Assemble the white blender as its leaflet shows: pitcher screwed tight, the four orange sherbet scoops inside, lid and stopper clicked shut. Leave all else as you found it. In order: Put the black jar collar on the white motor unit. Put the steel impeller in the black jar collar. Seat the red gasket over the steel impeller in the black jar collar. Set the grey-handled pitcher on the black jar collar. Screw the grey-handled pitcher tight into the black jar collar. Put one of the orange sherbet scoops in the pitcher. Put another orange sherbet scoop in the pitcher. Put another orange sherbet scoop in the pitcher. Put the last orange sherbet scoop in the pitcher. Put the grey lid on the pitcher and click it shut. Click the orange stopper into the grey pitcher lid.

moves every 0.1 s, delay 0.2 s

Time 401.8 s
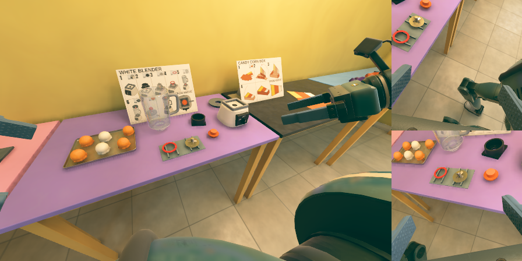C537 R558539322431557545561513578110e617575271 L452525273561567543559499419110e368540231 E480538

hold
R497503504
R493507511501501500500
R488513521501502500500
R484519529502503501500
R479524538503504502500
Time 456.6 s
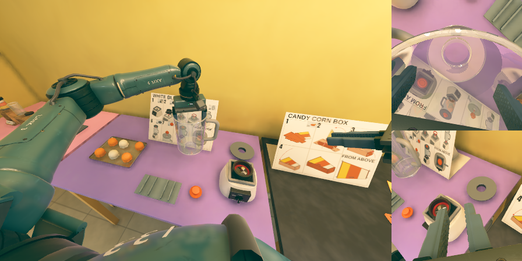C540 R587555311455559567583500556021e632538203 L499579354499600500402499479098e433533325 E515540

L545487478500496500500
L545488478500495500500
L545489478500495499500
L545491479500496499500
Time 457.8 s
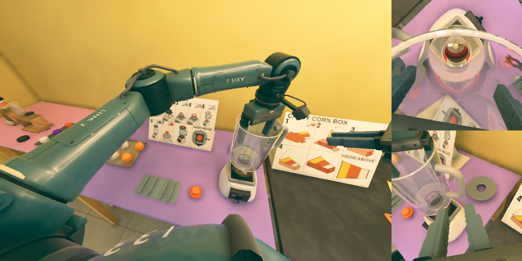C540 R587555311455559567583500556021e632538203 L550574330500600500408500460098e476530320 E515540

L500499500500500500500
hold
hold
hold
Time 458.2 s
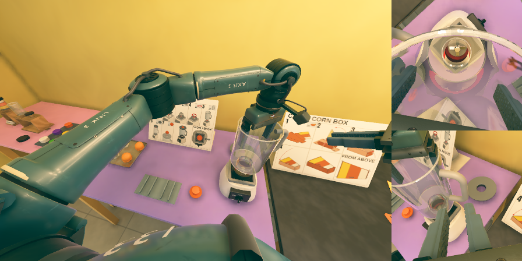C540 R587555311455559567583500556021e632538203 L550576330500600500409500459098e476530319 E515540

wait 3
L499500500
L499502500
L499504499
L499505499
L500504500
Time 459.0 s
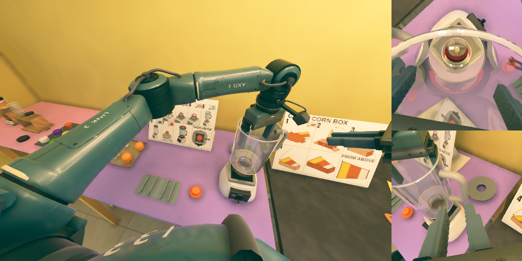C540 R587555311455559567583500556021e632538203 L550577330500600500409500459098e476531320 E515540

L500504500
L500504499
L500505499
L500504500
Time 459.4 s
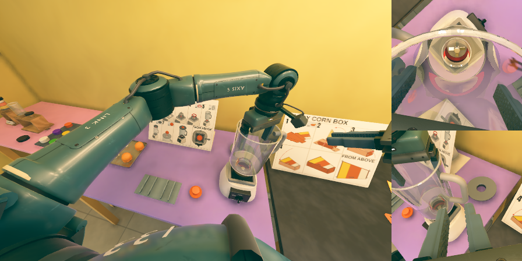C540 R587555311455559567583500556021e632538203 L550579330500600501409500459098e475532320 E515540

L500504500
L500504500
L500505500
L500504500
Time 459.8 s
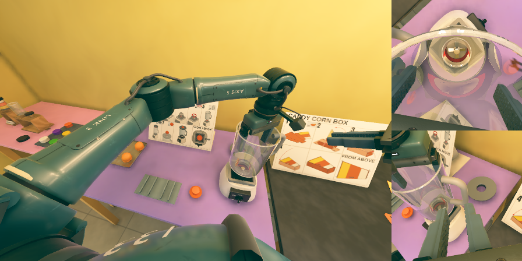C540 R587555311455559567583500556021e632538203 L550581330500600500409500459098e475533320 E515540

L500504500
L500505499
L500500500
hold
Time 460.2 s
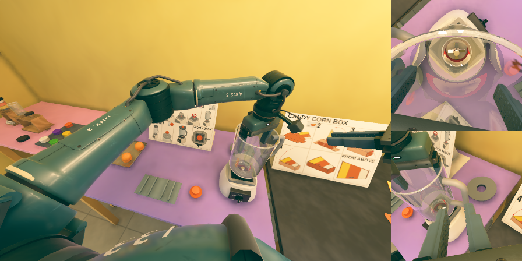C540 R587555311455559567583500556021e632538203 L550583330501600501409501459098e475534320 E515540

hold
hold
hold
hold
hold
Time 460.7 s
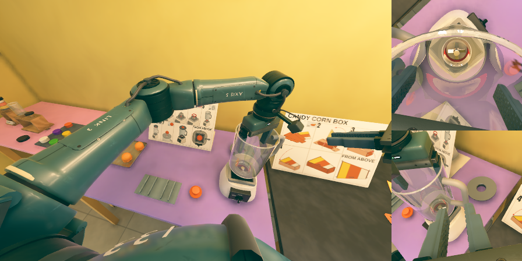C540 R587555311455559567583500556021e632538203 L550583330500600501409501459098e475533320 E515540

L501501499
L502501499500501500500
L502501499500509500500
L502501500500520500500
L501502500500532500500
L501502500499541499500
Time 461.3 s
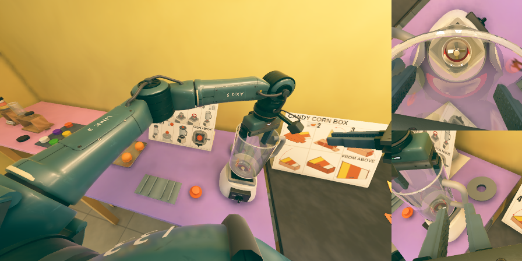C540 R587555311455559567583500556021e632538203 L550583330500600501404500471098e476533320 E515540

L501502500499546499500
L501502499500547500500
L501502499500547500500
L501502499499546500500
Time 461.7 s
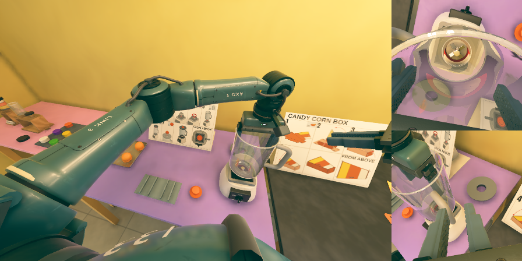C540 R587555311455559567583500556021e632538203 L550583330500600501405500533098e476534320 E515540

L500502499499546500500
L500502499500545500500
L500501499499538500500
L500501500499527500500
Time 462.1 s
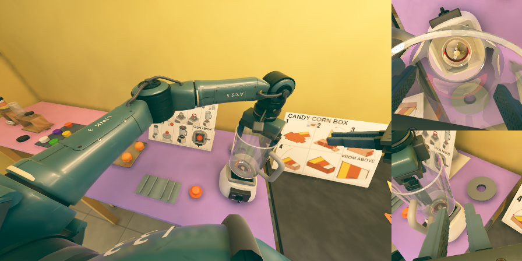C540 R587555311455559567583500556021e632538203 L550583330501600501445500584098e475534320 E515540

L500501499500515500500
hold
hold
hold
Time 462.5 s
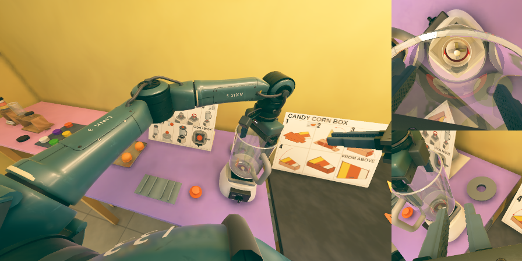C540 R587555311455559567583500556021e632538203 L550583329501600501469499595098e475534320 E515540

L500501500499500500484
L500500500499498500500
L500500500500489500500
L500500500500478500500
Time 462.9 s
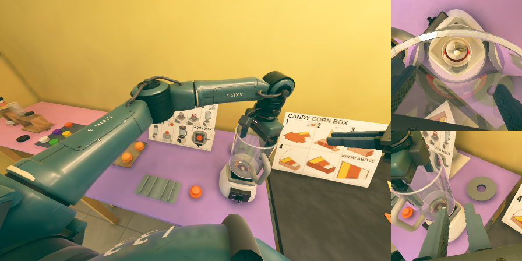C540 R587555311455559567583500556021e632538203 L550583330500600500468500595089e475534320 E515540

L500500500500464500500
L500499500500453500500
L500499500500449500500
L500500500500448500500
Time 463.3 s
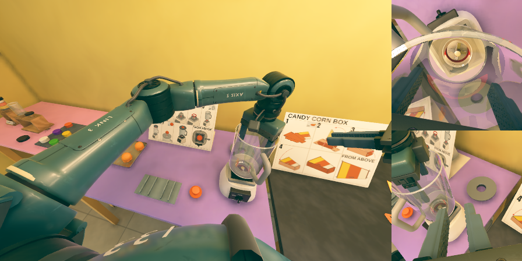C540 R587555311455559567583500556021e632538203 L550583329501600500427500569082e475534320 E515540

L500500500500447500500
L500500500500447500500
L500500500500447500500
L500500500500447500500
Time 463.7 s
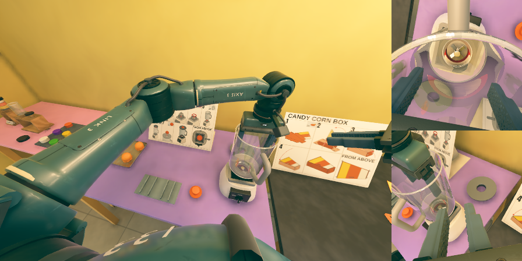C540 R587555311455559567583500556021e632538203 L550583329501600500400501500082e475533320 E515540

L500500500500448500500
L500500500500448500500
L500500500500447500500
L500500500500447500500
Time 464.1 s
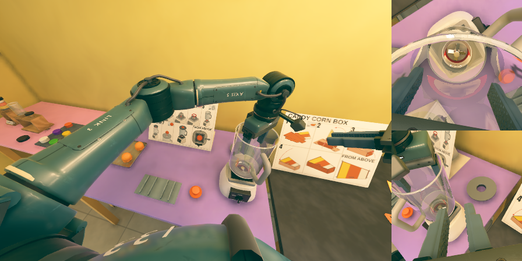C540 R587555311455559567583500556021e632538203 L550583329501600500428501430082e475533320 E515540

L500500500500448500500
L500500500500448500500
L500500500500447500500
L500500500500447501500
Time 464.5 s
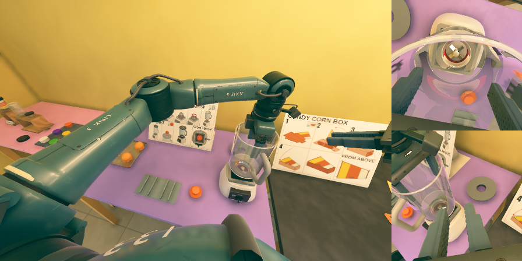C540 R587555311455559567583500556021e632538203 L550583329501600500497500400082e475533320 E515540

L500500500500448501500
L500500500500448500500
L500500500500447500500
L500500500500447500500e500502500
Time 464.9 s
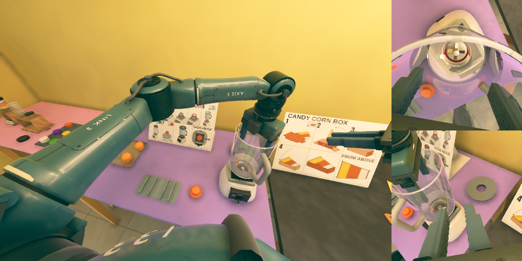C540 R587555311455559567583500556021e632538203 L550583329500600500567500426082e475532320 E515540

Re500500500 L501500500501448500500
L500500500500448500500
L500500500500447500500
L500501500500447500500
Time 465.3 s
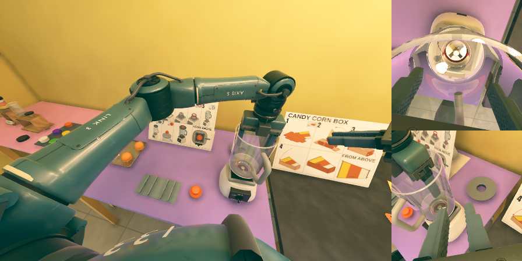C540 R587555311455559567583500556021e632538203 L550583330501600501600499493082e475532320 E515540

L500500500500447500500
L500500500500447500500
L500500500500448501500
L500500500500449501500
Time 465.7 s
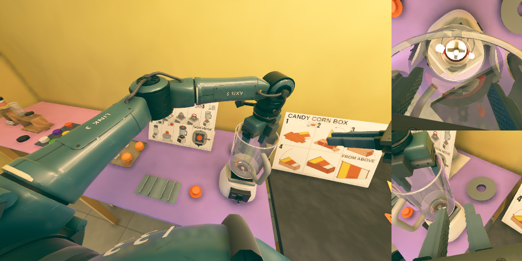C540 R587555311455559567583500556021e632538203 L550583330501600500576499565082e475531320 E515540

L500500500500458500500
L500500500500470500500
L500500500500484500500
L500500500500494500500
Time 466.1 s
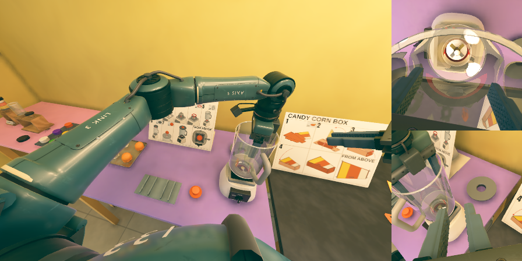C540 R587555311455559567583500556021e632538203 L550583330500600500525500597082e475531320 E515540

hold
hold
L500500501500501500528
L500501501
L501501501500500500500
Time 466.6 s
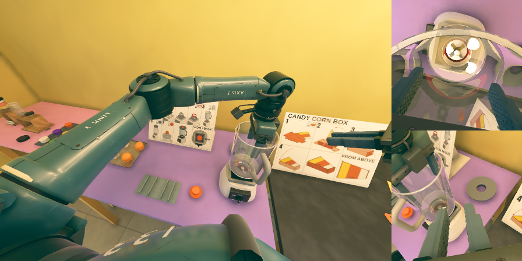C540 R587555311455559567583500556021e632538203 L550583330500600500520500598082e475531320 E515540

L500501500500502500500
L500501501500511500500
L500501501500522500500
L500501501500536500500
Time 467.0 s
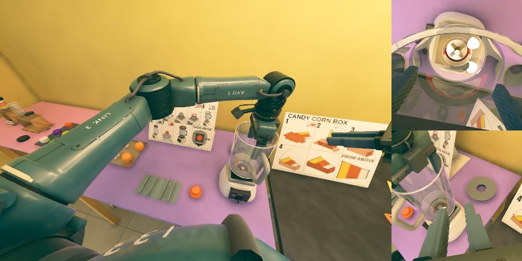C540 R587555311455559567583500556021e632538204 L550583330500600500523500597095e476531320 E515540

L500501501500546500500
L500501501500551499500
L500501501500553499500
L500502501501553499500
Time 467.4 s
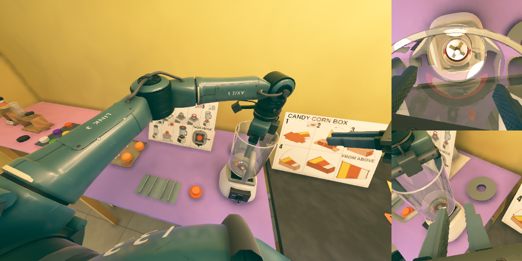C540 R587555311455559567583500556021e632538204 L550583330500600500571500571096e476531320 E515540

L500502501501553499500
L501502502500552499500
L501502502500552500500
L501502502501553499500
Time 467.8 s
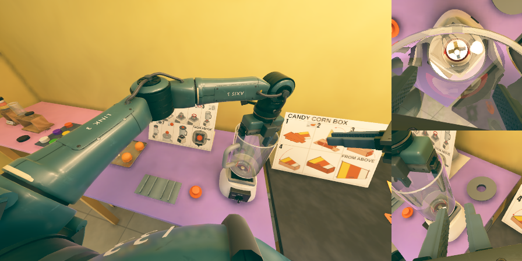C540 R587555311455559567583500556021e632538204 L550583330500600500600500501096e476532320 E515540

L501502501501553499500
L501502501500552499500
L502502501500552499500
L502502501500553499500
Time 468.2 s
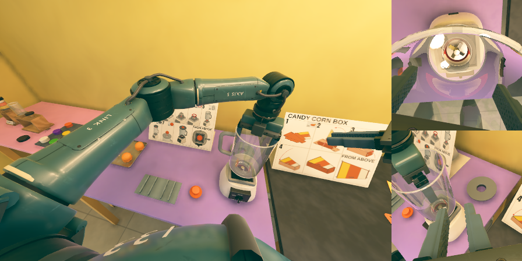C540 R587555311455559567583500556021e632538204 L550583330500600500573500432096e476532320 E515540

L502502500501553499500
L502502500501553499500
L502502500500553499500
L502502501500552499500
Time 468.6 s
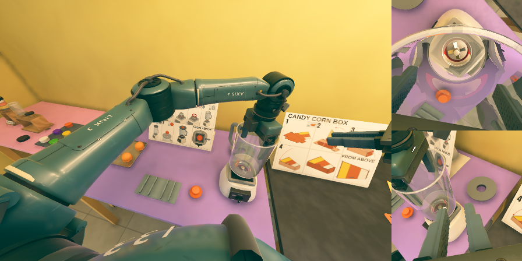C540 R587555311455559567583500556021e632538203 L550583330500600500505500400096e476533320 E515540

L502502500500553499500
L502502500500553499500
L502502500499553499500
L501502500499552499500
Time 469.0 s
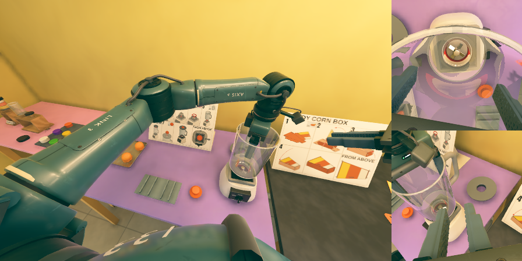C540 R587555311455559567583500556021e632538203 L550583330500600501434500425096e476533320 E515540

L501502499499552499500
L501502499500553499500
L501502499500553500500
L501502499500553500500
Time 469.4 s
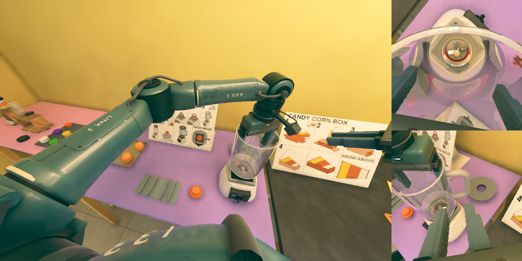C540 R587555311455559567583500556021e632538203 L550584330500600500400500491096e475534320 E515540

L501502499500552500500
L501502499500552500500
L501502499500551500500
L500502499500543500500
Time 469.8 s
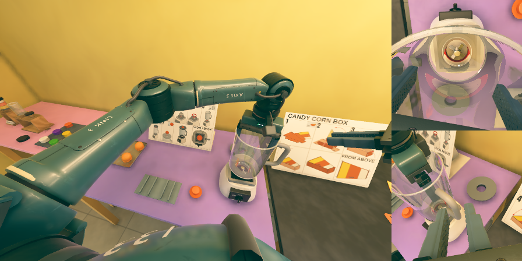C540 R587555311455559567583500556021e632538203 L550584330501600500422500563096e475534320 E515540

L500502499500531500500
L500502499500517500500
hold
hold
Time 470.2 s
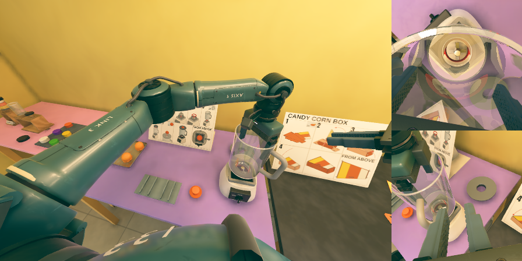C540 R587555311455559567583500556021e632538203 L550584330501600500467500594096e476534320 E515540

hold
L500501500500499500486
L500500500500498500500
L500500500500489500500
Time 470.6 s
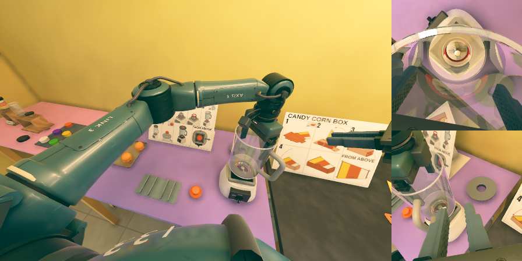C540 R587555311455559567583500556021e632538203 L550584330500600500469500595093e476534320 E515540

L500500500500477500500
L500500499500464500500
L500500499501454500500
L500500500500449500500
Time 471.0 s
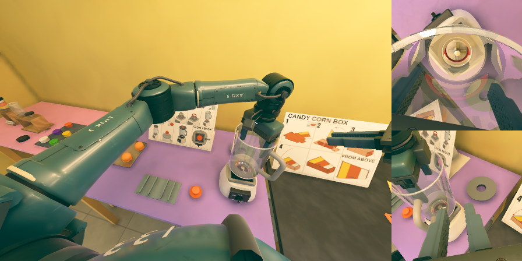C540 R587555311455559567583500556021e632538203 L550584330500600500442500581082e476534320 E515540

L500500500500447500500
L500500500500447500500
L500500500500448500500
L500500500500448500500
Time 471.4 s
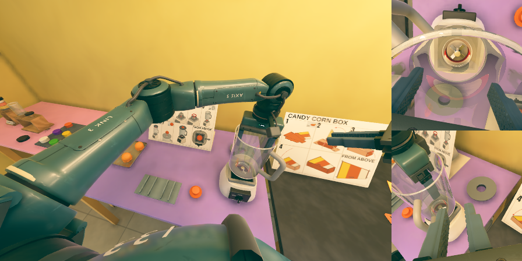C540 R587555311455559567583500556021e632538203 L550584330500600500402500519082e475534320 E515540

L500500500500447500500
L500500500500447500500
L500500500500448500500
L500500500500448500500
